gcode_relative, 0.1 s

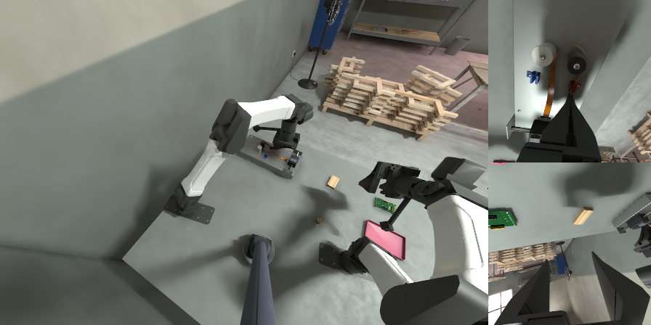R 298 -323 946, 72 25 -65, -21 97 14, 75. L 433 35 873, 5 -8 -100, 99 -14 6, 0. Camera -91 22 1455, 56 18 -81, 30 -95 0

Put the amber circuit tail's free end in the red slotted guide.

T2 G91 G1 X0.0 Y0.0 Z-1.5 A-0.1 B-0.1 C0.0 S0.0
